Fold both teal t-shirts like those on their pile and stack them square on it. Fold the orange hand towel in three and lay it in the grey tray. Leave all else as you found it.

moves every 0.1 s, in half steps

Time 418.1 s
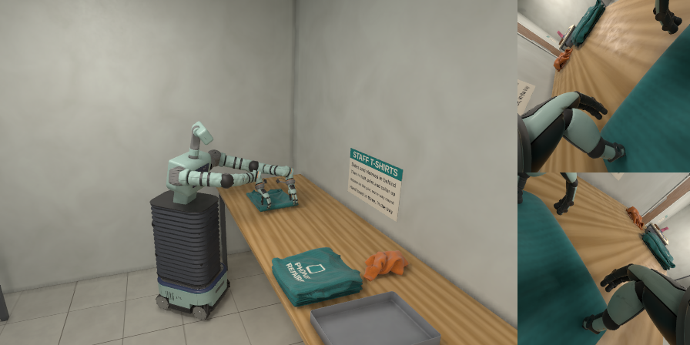C518 R511734778496600505557507418055t512506605i518573605m503574605e451674739 L558734795506599509467493594055t513495604i518427606m503427605e491689857

R496526499 L496524501
R496520499 L496518499
R498510499 L496512499
R498504499
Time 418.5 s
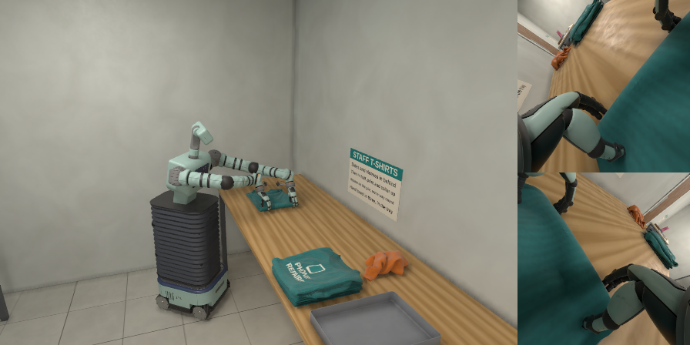C518 R511738778496600505557506418055t512506605i518573605m503574605e451678739 L558738795506599509467493594055t512495604i518427606m503427605e491692856

Rt501499500
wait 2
L496498499t501501500
R496500499
L496500501
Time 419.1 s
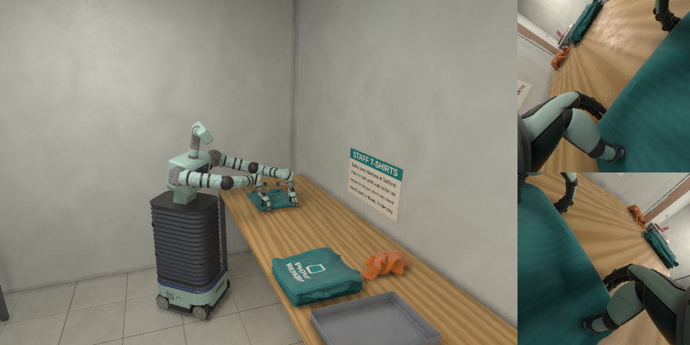C518 R511738778496600505557507418055t513505605i518573605m503574605e451678739 L558738795506599509467493594056t512495604i518427606m503427605e491692856

Rt501499500
R498500501t500501500i500498500m500499500 Lt501497500m500501500
R496500501t500509500i499494500m500497500 L496500501t501492500i499504500m500503500
Rt500503500i500496500m500496500 Lt500497500i500503500m500504500
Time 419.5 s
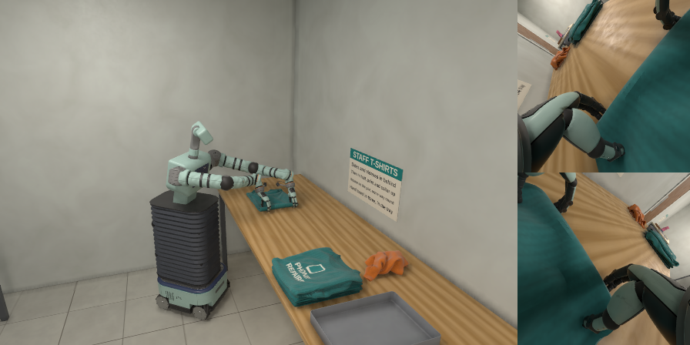C518 R511739778496600506557507418050t513508605i518570605m504572605e451678739 L558739795506599509467493594052t512493604i518429606m503428605e491692856

R496500501t501507500i500495500 L496498501500500500500t501492500i500504500
Rt500501500i500498500 L496500501t501498500i500501500
R498500501t500504500i500497500m500498500 L496500501t501495500i500502500m500502500
Rt501514498i500491499m500495499 Lt501489499i500507499m500504499
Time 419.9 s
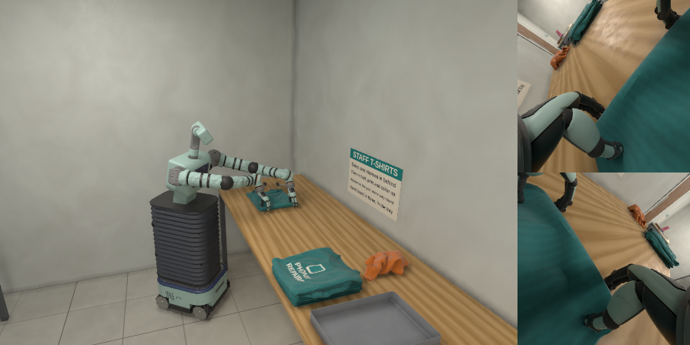C518 R511739779496600506557507418046t512509605i518567605m504569605e451678740 L558739795506599510467493594047t512491604i518431606m503431605e491692857

R496502501t502524496i500485498m500492498 L497500503t501499500i500501500m500501500
Rt502526494i499484497m500491498 Lt501492500i500504500m500503500
R498500499t502522495i499487497m500491499 Lt502484498i500509499m500506499
R498500499t501513496m500492499 L498500501t502475495i499516497m500509498
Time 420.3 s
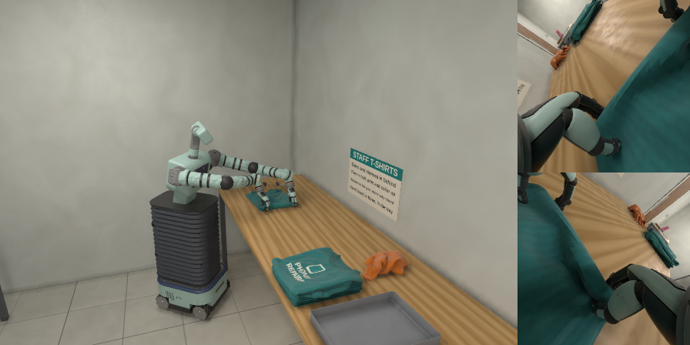C518 R511739779496600506557507418012t514531601i517552603m504559604e451678740 L557739796506599510467493594033t512483604i518439605m503436605e491692857

Rt500503500i500496500m500495500 L496502501t503475494i499515497m500509498
R496502501t500500501i500498500 Lt502479494i500512497m500509499
Rt500497502i500499501m500499501 L496502501t501489497m500507499
R496500501m500500501 Li500507499m500506500
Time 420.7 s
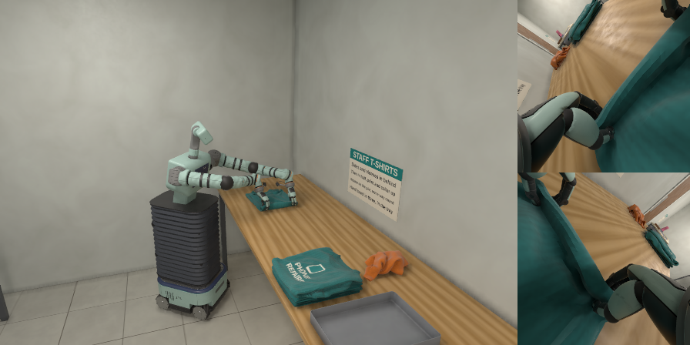C518 R510739779496600505557507418011t514531602i517553604m504556604e451678740 L557739796506599509467493594007t514467601i518448603m503446603e491692858

Rt499494502i501501501m500501501 L497502503t500496499i500505499m500503500
R496502501t499492503i501503501m500500501
R494502502t499490503 L495504504t500498500i500504499
Rt499494502i500501500m500501500 Lt501493498i499508498m500504499
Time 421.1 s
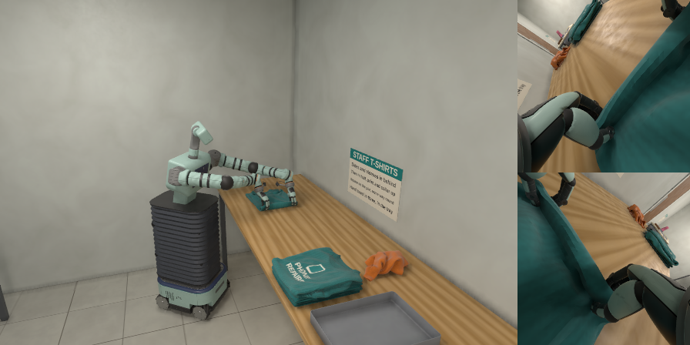C518 R510739780496600505557507418016t513528603i518556605m504556605e451678740 L557739797506599509467493594007t514467601i518448604m503447604e491692859

R495502504t500504499i500493498m500497499 L497502503t501492498
Rt501514495i499487496m500494498 L497504505t501487495i499511496m501506498
Rt502519492i499484494m500492497 Lt501486494i500512496m501506498
R496500501500500500500i499487495
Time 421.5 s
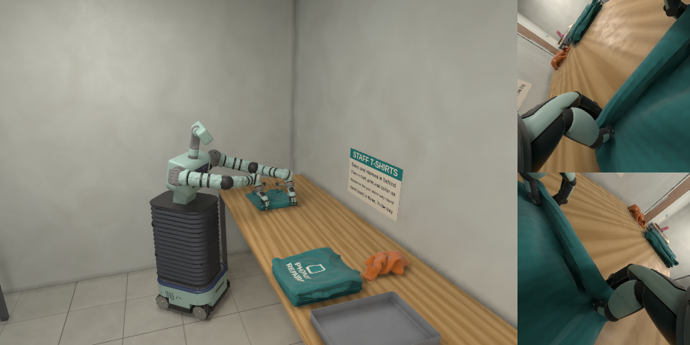C518 R510739780496600506557507418006t513533602i517551604m503552604e451678740 L557739797506599509467493594005t514466601i517449604m504448604e490693859

L497504503m500506498
R498502501m500496499 L495502505t501486494i500513495m500507498
R496502501t502515494i500487496
Rm500495499 L497504505t501485494i499514495
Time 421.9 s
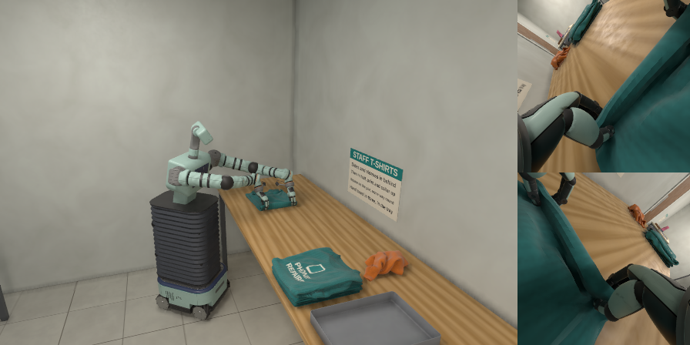C518 R509739781496600506557507418005t514534602i518551604m503552604e451678741 L557739798506599509467493594005t514466602i518449604m504448604e490693860

R496500501t502516493i499486495
R496502501i499485494m501494498 L497504503t501485494m500507498
Rt502517493
hold
Lt502484493i500515495m501508497
Rm500494498
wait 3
Rt501517492i498485494 Lt502483493
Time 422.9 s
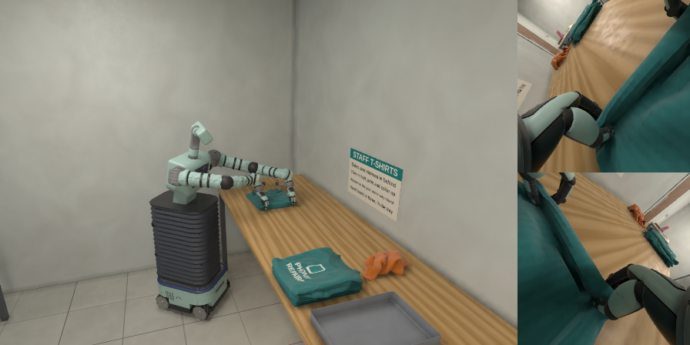C518 R509739781496600506557507418004t514534602i518551605m504551604e451678741 L557739798506599509467493594004t514466602i516450605m504449605e490693860

hold
Li501515494
Ri500484494 L497504503m500508497
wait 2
Rm500493497 Lt501482492
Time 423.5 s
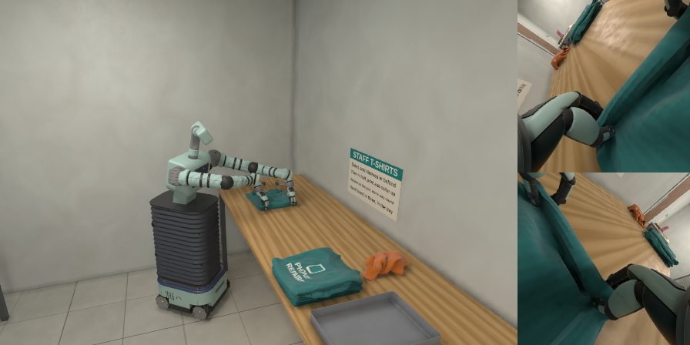C518 R509739781496600506557507418004t514534602i518550605m504551604e451678741 L557739798506599509467493594004t515466602i519450605m504449605e490693860

Rt502518492
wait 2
R497490503498500499500 L497490505498500501500
R495472505496500499500 L496474507496500501500
R494452508493500498500 L494452508494500500500
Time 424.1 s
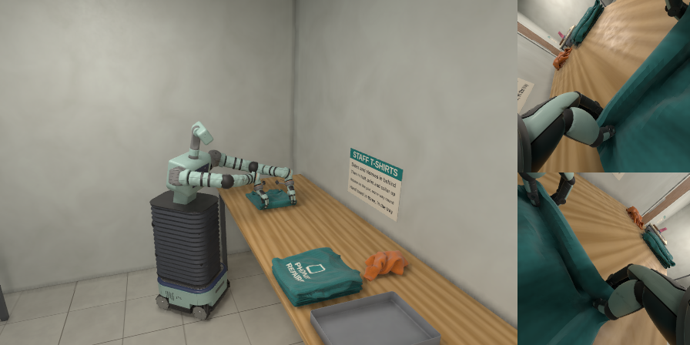C518 R509735782497600503557505418004t514533603i518550605m504550604e451676741 L557735799505600507467495594004t515467603i519450605m504450605e491692862

R493436506492498494500 L493434506489500499500i498515494
R492430502492498492500 L491428505487500499500m500508497
R493430498492498494500 L493430504490500501500
R497432497490496494500 L495432504488498501500i498516494
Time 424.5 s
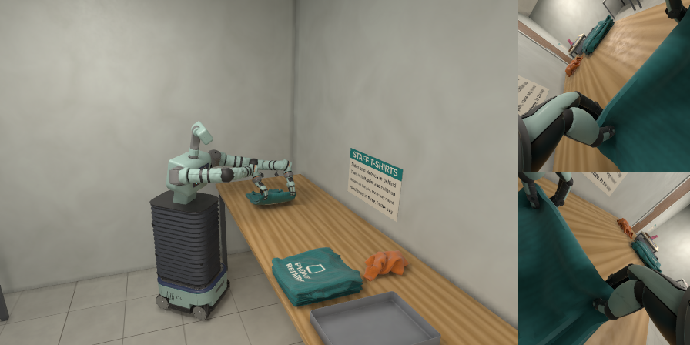C518 R509720782503600497559496419004t514533603i518550605m504550604e451666741 L556720800506600499467503594004t515467603i518450605m504450605e491688867

R497432497490494494500 L494432502488496501500m500508496
R495432497492492494500 L494432502488496501500
R495432497492492494500 L494430502487496499500i501516493m500508496
R495432497490492492500 L492430502487496499500
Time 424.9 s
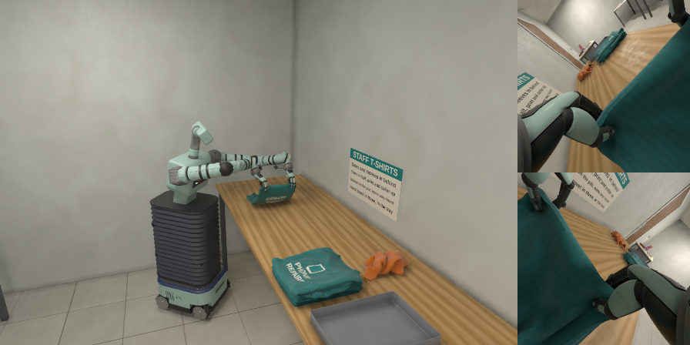C518 R509705781508599491563488423004t514534603i518550605m504550604e450656741 L555705800506599489464512592004t514467603i517450605m504451605e491683871

R493432496490492492500 L493432504487496499500t502481491
R495432495490494492500 L494432502489496497500
R495432495490494492500e491470498 L494430500488496495500
R495432495492494492500e491472496 L492432502486496495500
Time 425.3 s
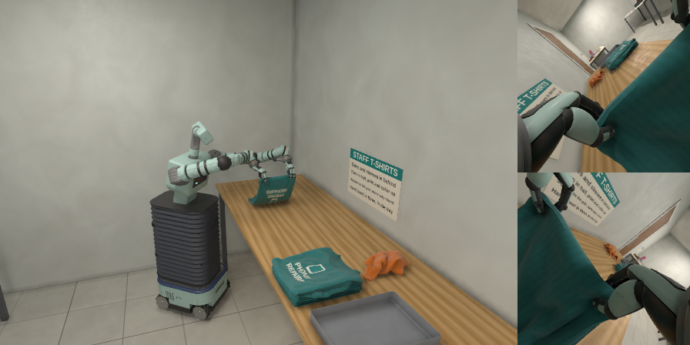C518 R508691780515598484566478428004t514534603i518550605m504550604e448647740 L555691800509598480461522590004t515467603i519450605m503450605e491679874

R494432493489494491500e491474496 L490434503486496495500
R492432492489496489500 L488430501486494494500
R492432492489496489500 L488432501486494494500
R493432491489494491500 L488432501486494494500
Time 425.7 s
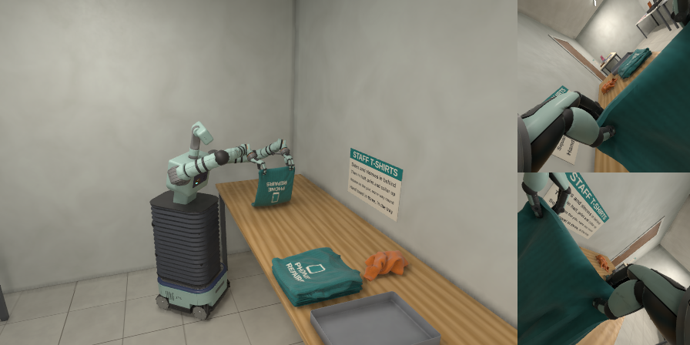C518 R508676779523594476567467433004t514534602i518550605m504550604e445639740 L553676801514594470458533585004t515467603i519450605m503450605e491675878

R492434488491494490500 L487434499486494494500
R492434486489494489500 L485434500486492494500
R491434484488494487500 L483434498485490492500e495480514
R491434482488494487500e489486482 L483434498485490490500
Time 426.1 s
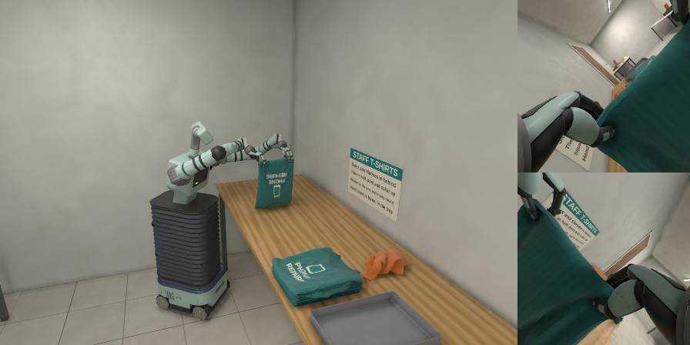C518 R507661775533589470566455440004t514534602i518550605m504550604e441632737 L551661800522590462455544578004t514467603i519450605m503450605e489670881

R490438478488492487500e489490476 L481436497485488490500
R490442472488490487500i499484493e489494468 L477440492485484492500
R490444463488490487500e488500458 L472442487485482492500t501481492
R490450455490488486500 L467450484487480489500
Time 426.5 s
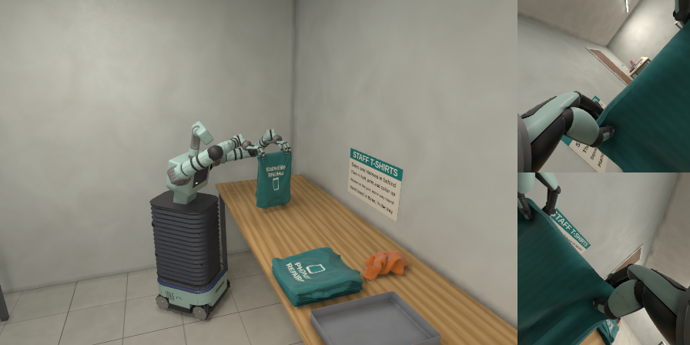C518 R506649768544583465566444450004t515534602i519550605m504550604e438629730 L546649799534583456449556566004t514467603i519450605m503450605e488667885

R491454451490486486500 L464456481489478489500
R491460446490486488500 L463460477489476491500
R492466442493486490500 L460464474489476491500
R494470440495484489500 L459468472491474490500m500509496
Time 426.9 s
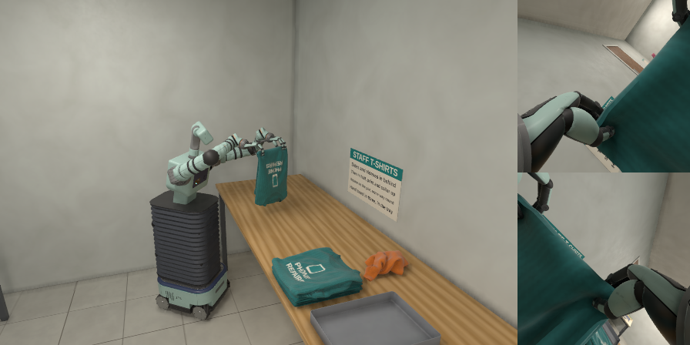C518 R505641756555576466565435461003t515534602i520550605m504550604e433632716 L539641794548576457443565551004t514467603i519450605m503450605e488663885

R495474437495484489500 L458474468493474491500
R496478435495482491500 L457476464494474493500
R498480434496480493500 L458480460496476493500
R500484434496480493500 L457484456496476493500
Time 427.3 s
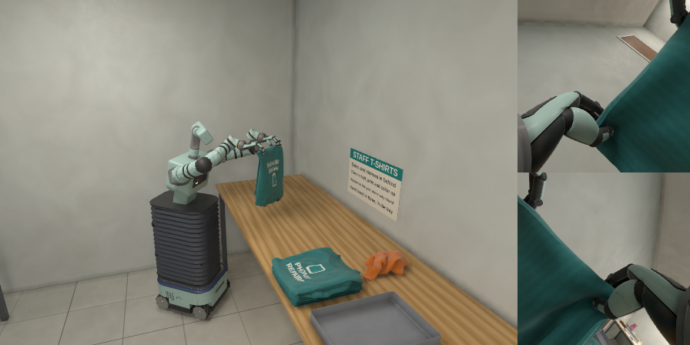C518 R506636742564571472566430473003t515534602i520550605m504550604e425638700 L530636786560572465438570537004t513467603i519450605m503450606e490659876

R501488435498482494500 L459486457496476495500
R501492450499486496500 L468490467499482496500
R500494469499490498500 L478494479499488498500
R499496488 L490496492
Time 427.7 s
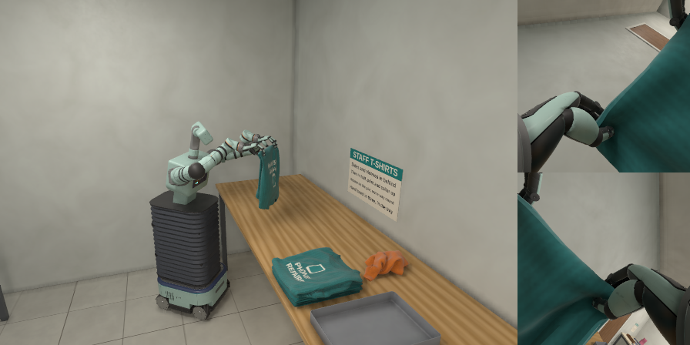C518 R507635732568570478567428479003t515534602i520550605m504550604e417643691 L525635779566570472436572528004t512467603i519450605m503450606e492656864

L496498501500498500500
hold
hold
hold
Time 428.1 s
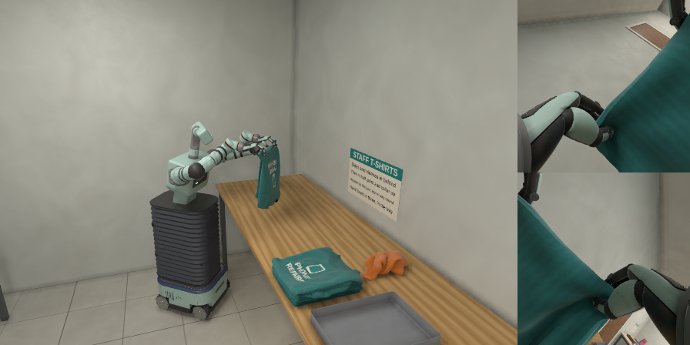C518 R507635733568570478567428479003t515534602i520550605m504550604e417643690 L525635779566570472436572528004t512467603i519450605m503450606e492656864

hold
R496496501
hold
R497496503
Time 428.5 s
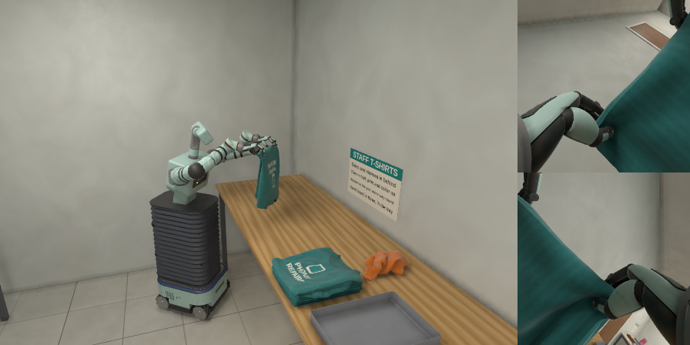C518 R507635732568570478567428479003t515534602i520550605m504550604e417643690 L525635779566570472436571528004t512467603i519450605m503450606e492656864

hold
hold
R496496501
hold
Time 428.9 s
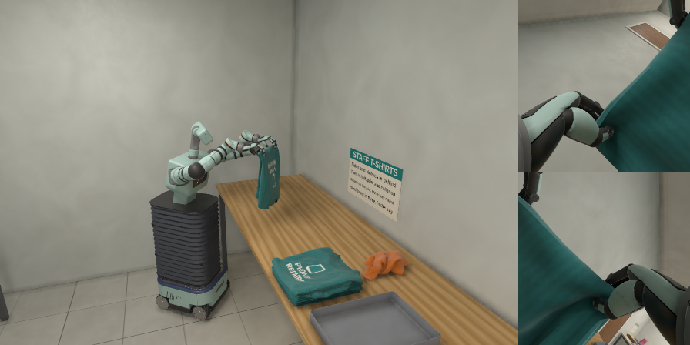C518 R507635733568570478567428479003t515534602i520550605m504550604e417643690 L525635779566570472436571528004t512467603i519450605m503450606e492656864

hold
hold
hold
hold
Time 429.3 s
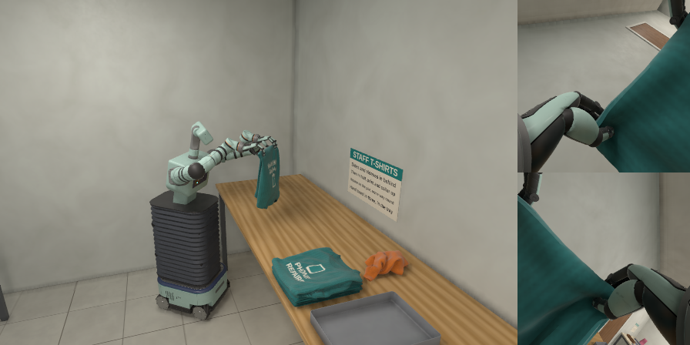C518 R507635733568570478567428479003t515534602i520550605m504550604e417643690 L525635779566570472436571528004t512467603i519450605m503450606e492656864

hold
R498496501500498500500
hold
hold
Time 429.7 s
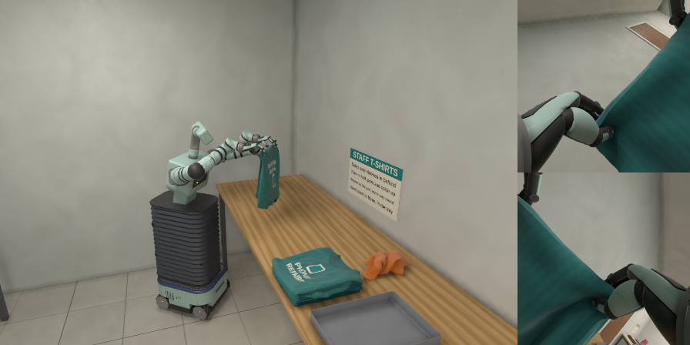C518 R507635733568570479567428480003t515534602i520550605m504550604e417643690 L525635779566570472436571528004t512467603i519450605m503450606e492656864

hold
hold
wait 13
B500498501
B501495502
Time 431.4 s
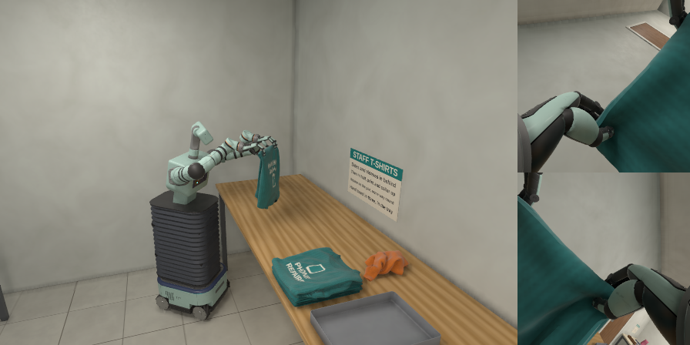C518 R507635733568570479567428480003t515534602i520550605m504550604e417643690 L525635779566570472436572528004t512467603i519450605m503450606e492656863

B502491503
R495498497 B502486505
L496496495 B503482506
B504478507
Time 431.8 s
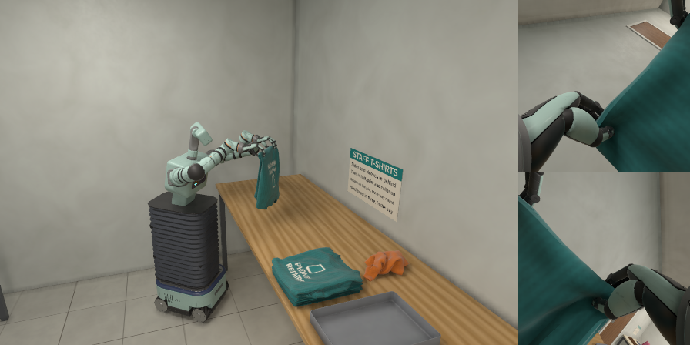C518 R507635729569570480567428481003t515534602i520550605m504550604e417643685 L524635776566570473435571527004t512467603i519450605m503450606e490656859

B504474509
B505471511
B506467512
B507463513
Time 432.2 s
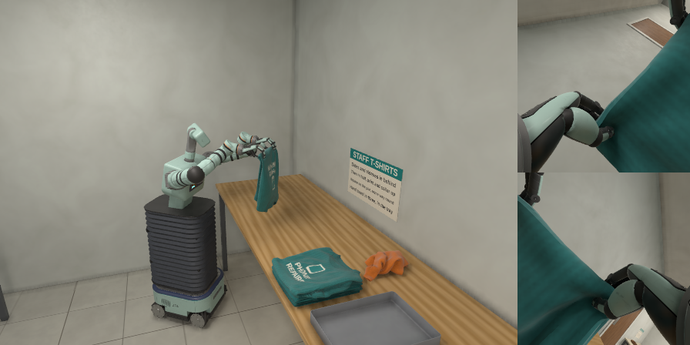C518 R507635719569570482568428483003t515534602i520550605m504550604e419643673 L523635767567570475434572524004t512467603i519450605m503450606e486656850

B507460514
B508457515
B509453516
B509450518
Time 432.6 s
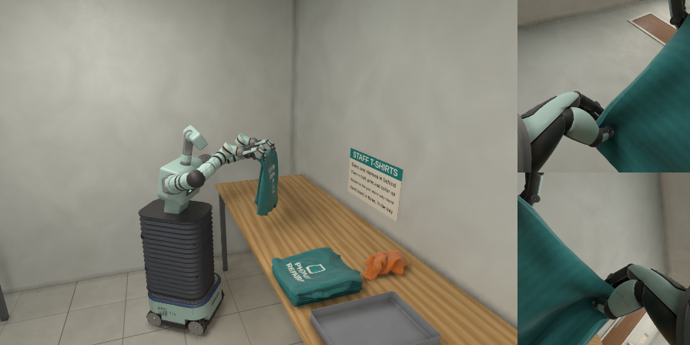C518 R508635706570570486569428487003t515534602i520550605m504550604e422643656 L521635754568570479433572521004t512467603i519450605m503450606e480656836

B509447519
B510444519
B511442520
B511440521
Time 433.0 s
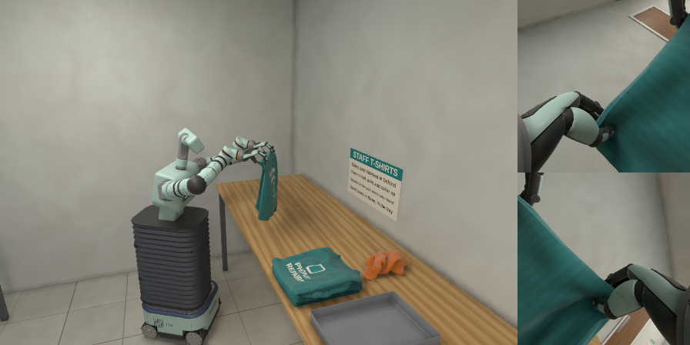C518 R509635689571570490569428491003t515534602i520550605m504550604e427643635 L520635737570570483432572517004t512467603i519451605m503450606e474656818

B512438522
B512435523
B512434524
Lt504480491 B513432524
